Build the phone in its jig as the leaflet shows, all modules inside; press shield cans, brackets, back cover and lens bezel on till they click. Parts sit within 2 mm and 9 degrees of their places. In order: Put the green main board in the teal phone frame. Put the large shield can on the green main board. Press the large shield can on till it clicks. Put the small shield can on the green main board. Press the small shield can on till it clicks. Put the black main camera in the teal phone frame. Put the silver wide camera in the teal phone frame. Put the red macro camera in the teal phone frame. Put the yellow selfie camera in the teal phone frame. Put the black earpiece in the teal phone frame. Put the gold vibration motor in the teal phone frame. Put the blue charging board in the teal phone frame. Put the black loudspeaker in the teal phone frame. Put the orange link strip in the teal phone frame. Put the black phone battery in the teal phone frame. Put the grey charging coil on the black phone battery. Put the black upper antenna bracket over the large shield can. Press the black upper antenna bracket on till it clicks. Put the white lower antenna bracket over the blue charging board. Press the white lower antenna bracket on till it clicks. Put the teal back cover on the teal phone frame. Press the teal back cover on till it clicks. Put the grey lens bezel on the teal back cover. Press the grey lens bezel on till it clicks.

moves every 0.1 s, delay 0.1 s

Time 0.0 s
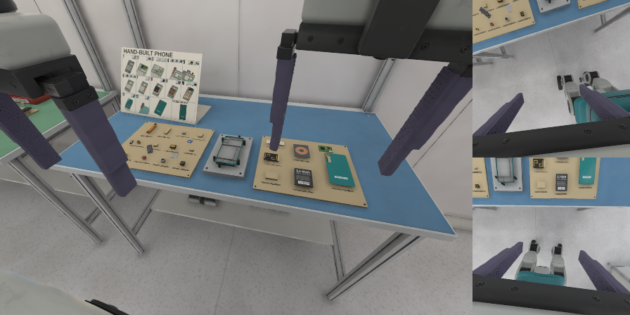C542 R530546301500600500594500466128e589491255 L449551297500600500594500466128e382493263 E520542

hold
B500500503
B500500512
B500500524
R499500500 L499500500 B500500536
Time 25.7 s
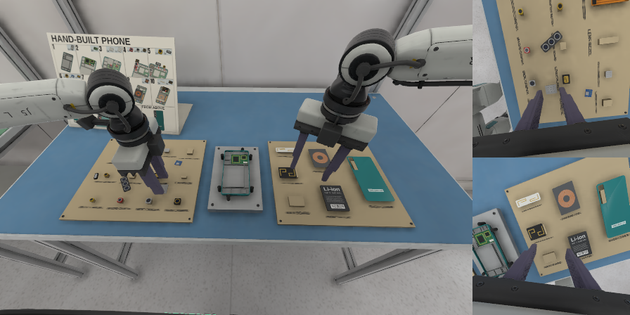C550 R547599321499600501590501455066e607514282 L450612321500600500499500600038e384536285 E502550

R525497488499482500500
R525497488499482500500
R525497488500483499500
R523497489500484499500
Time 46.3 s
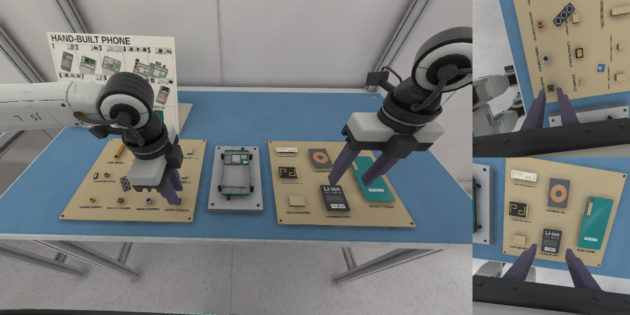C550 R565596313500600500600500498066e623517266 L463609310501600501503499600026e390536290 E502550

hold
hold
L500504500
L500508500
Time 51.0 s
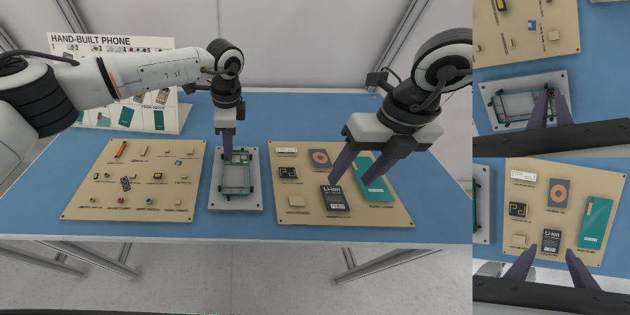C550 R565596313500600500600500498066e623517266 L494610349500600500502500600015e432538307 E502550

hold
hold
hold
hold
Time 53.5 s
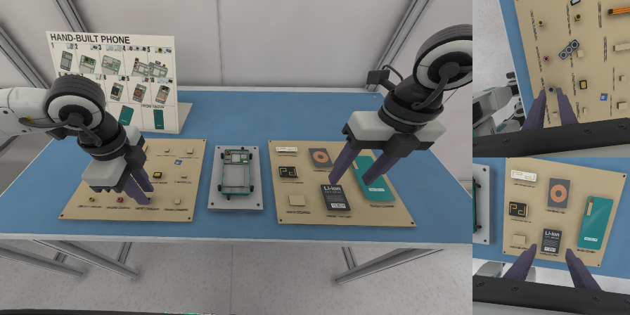C550 R565595313500600500600500498066e623517266 L444610311500600500502500600024e377536276 E502550

hold
hold
L501502500500501500500
L501506500500502500500
L500508500
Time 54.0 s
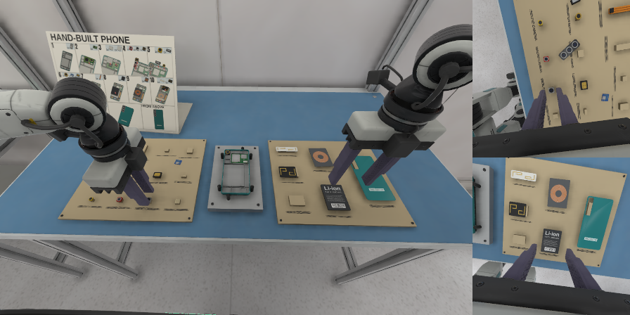C550 R565595313500600500600500498066e623517266 L444611311500600500503500600024e377537276 E502550

L500508500500501500500
L500506500
L500504500
L500503500
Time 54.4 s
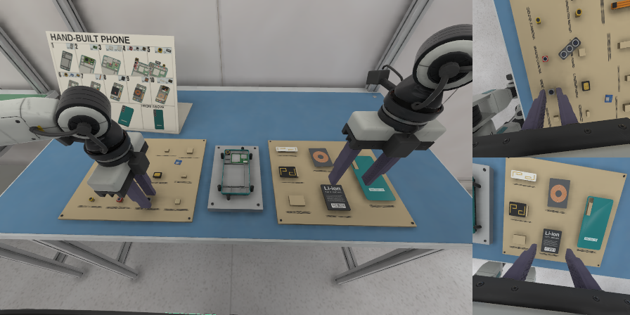C550 R565595313500600500600500498066e623517266 L444614311500600500505500600024e377538277 E502550

hold
hold
L500500500500500500486
hold
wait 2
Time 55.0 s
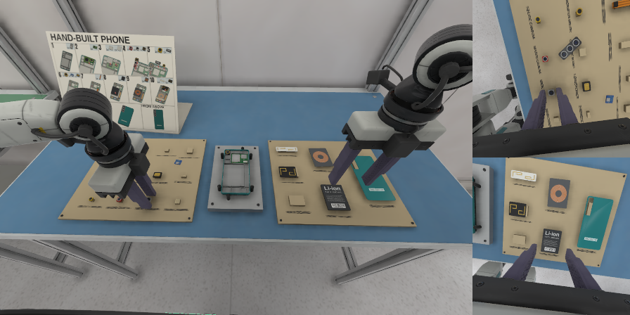C550 R565595313500600500600500498066e623517266 L444614311500600500505500600024e377538277 E502550

L500500500500500500496
hold
L500500500500500500496
L500500500500500500504
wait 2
L500494501
L502487502
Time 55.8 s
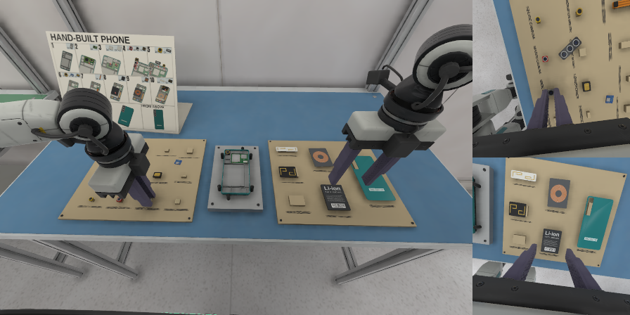C550 R565595313500600500600500498066e623517266 L444614311500600500505500600013e377538277 E502550

L511484508
L523484515e518491522
L534488522e529490531
L540492527500499500500
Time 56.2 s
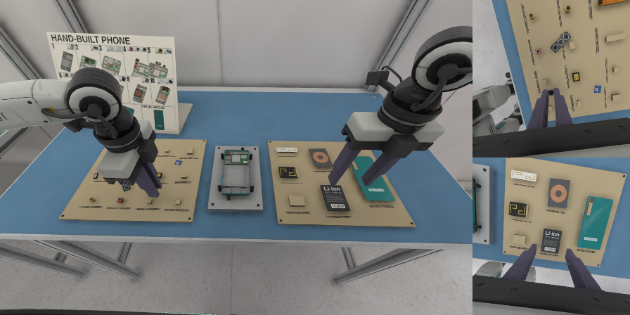C550 R565596313500600500600500498066e623517266 L451608316500600500505500600013e382536282 E502550

L543496529
L544496529
L544497529
L543497529
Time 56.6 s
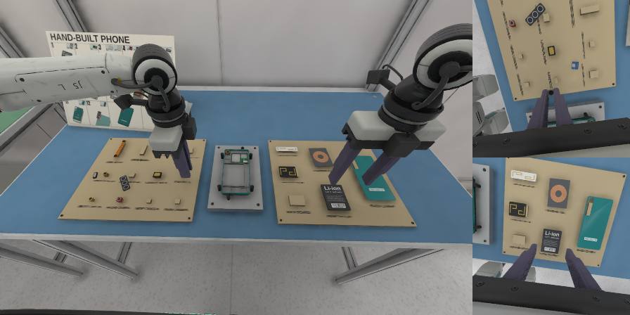C550 R565595313500600500600500498066e623517266 L470605328499600499504501600013e399534296 E502550

L542498529501499499500
L540499527
L535501523
L527502519
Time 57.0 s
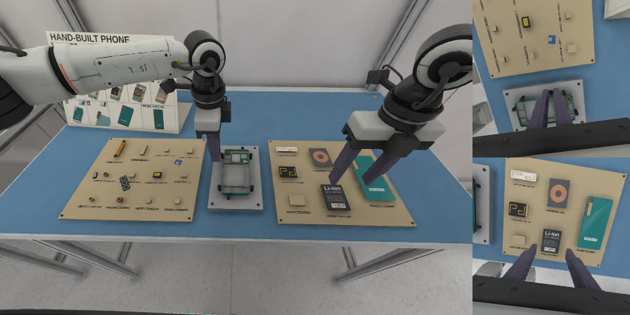C550 R565595313500600500600500498066e623517266 L488604340500600499503501600013e419534305 E502550

L516505512
L507508506
hold
L500502501
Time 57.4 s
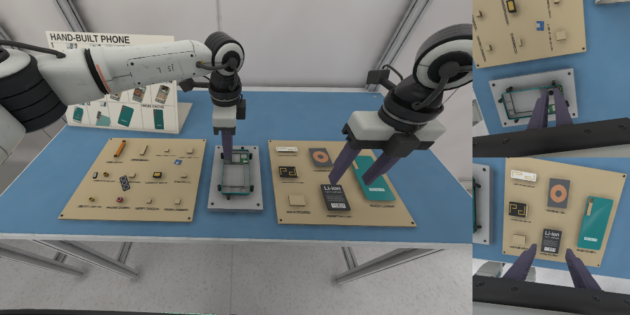C550 R565595313500600500600500498066e623517266 L494606344500600500503500600013e429535307 E502550

hold
hold
L500502500
L500505500500499500500
L500506500
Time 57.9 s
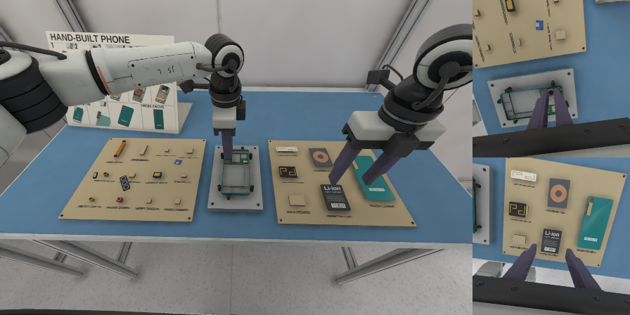C550 R565595313500600500600500498066e623517266 L494607344500600500503500600013e429536307 E502550

L500505500
L500503500
L500502500500500500510
L500501500500500500506
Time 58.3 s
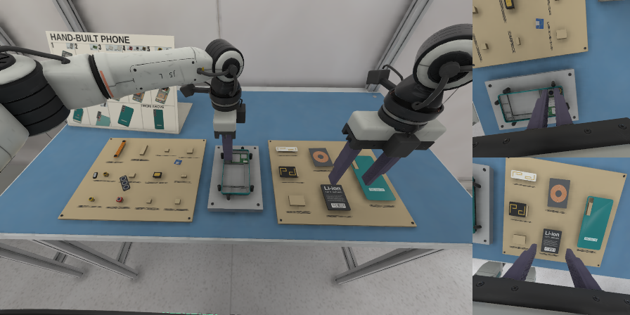C550 R565595313500600500600500498066e623517266 L494609344500600500502500600013e429537307 E502550

hold
hold
hold
hold
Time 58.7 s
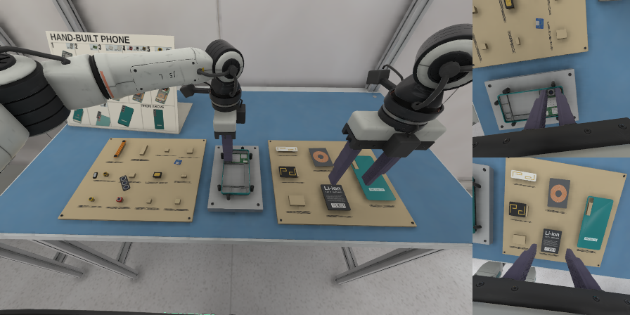C550 R565595313500600500600500498066e623517266 L494609344500600500502500600019e429537307 E502550

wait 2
L500493500
L497487499
L484488493
L469493485500500500503
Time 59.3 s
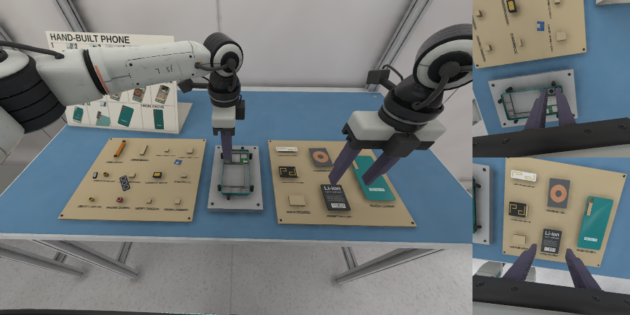C550 R565595313500600500600500498066e623517266 L493606344500600500502500600019e428536307 E502550

L458497480
L453500478
L452502477e452497480
L451503476
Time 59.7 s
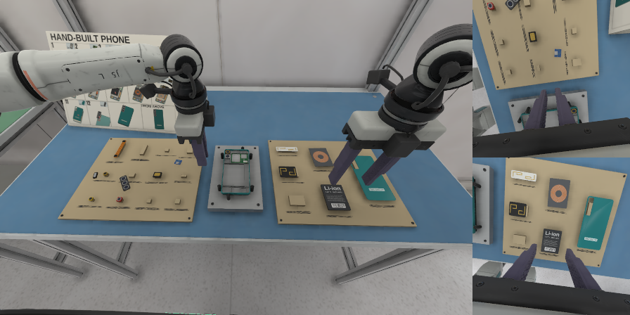C550 R565595313500600500600500498066e623517266 L474605335501600501502499600019e410535302 E502550

L451503476
L451504476
L451503477
L451503477
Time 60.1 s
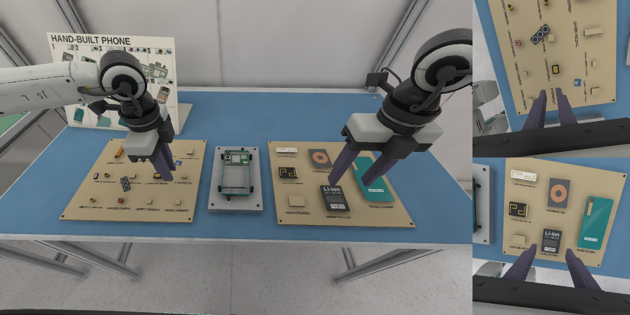C550 R565596313500600500600500498066e623517266 L453607325501600501502499600022e389535289 E502550

L452503477
L454503478
L460503481
L468504485
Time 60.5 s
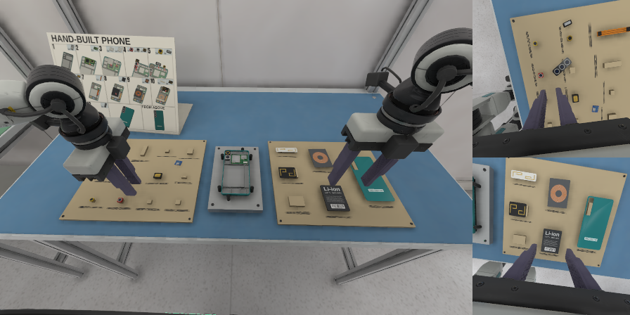C550 R565596313500600500600500498066e623517266 L432608315501600501502499600022e374537271 E502550

L480505490
L490506495
L497504498
L499502500
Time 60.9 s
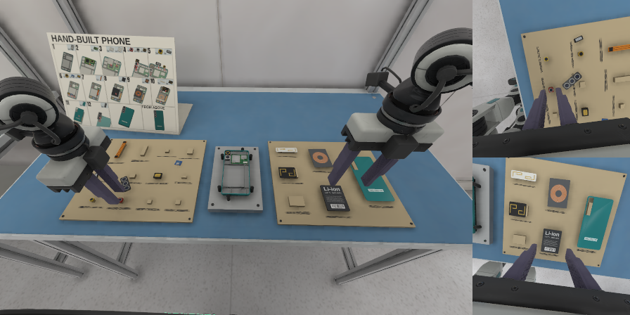C550 R565596313500600500600500498066e623517266 L425610311500600500502500600022e368538261 E502550

hold
L500500500
hold
L500503500
L500506501500499500500
L500508501500498500500
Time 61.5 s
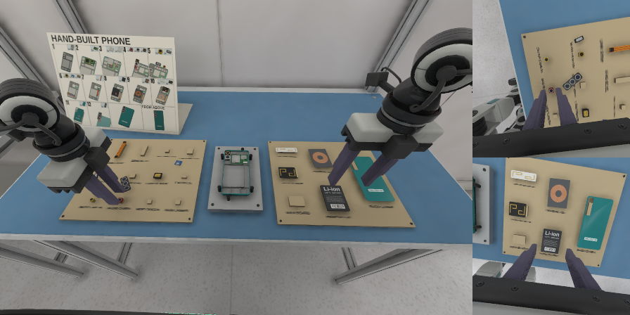C550 R565596313500600500600500498066e623517266 L425611311500600500502500600022e368538262 E502550

L500508500
L500506500500499500500
L500504500
L500503500
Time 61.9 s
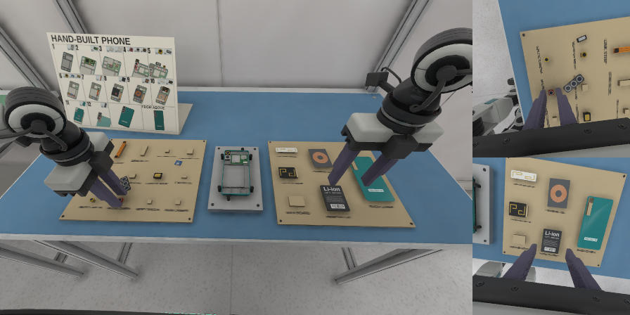C550 R565596313500600500600500498066e623517266 L425614311500600500500500600022e369539262 E502550

hold
hold
L500500500500500500487
hold
hold
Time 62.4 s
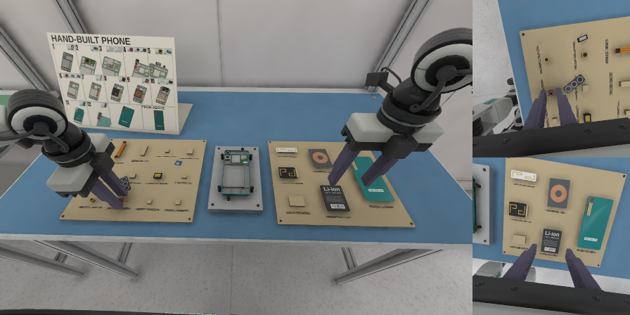C550 R565596313500600500600500498066e623517266 L425615311500600500500500600022e369539262 E502550

hold
L500500500500500500497
hold
L500500500500500500497
L500500500500500500497
L500500500500500500497
L500499500
L501494500
L503488501
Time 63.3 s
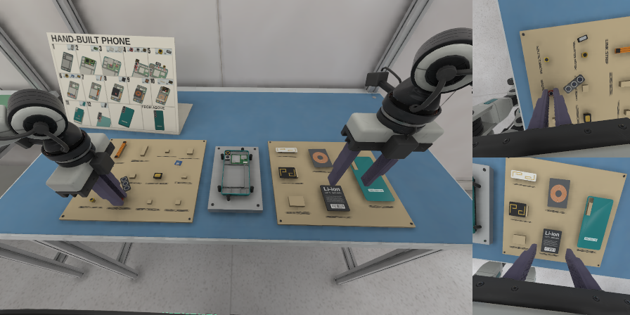C550 R565596313500600500600500498066e623517266 L425615311500600500500500600011e369539262 E502550

Re500501500 L515486506e507492514
L529487512
L540490517
L546494520500501500500
